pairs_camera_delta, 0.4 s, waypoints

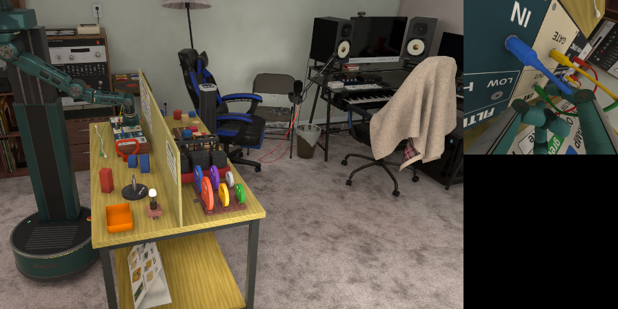R -588 -172 2283, -19 22 96, -14 -97 20, 30, tips 0 30 106, 17 10 152, -17 10 153. Base. Camera 1792, 3 -89 -45

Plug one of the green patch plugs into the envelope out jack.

position x=-1 y=-10 z=-2 grip=-1 index index_x=+0 index_y=+0 index_z=+0 middle middle_x=+0 middle_y=+0 middle_z=+0
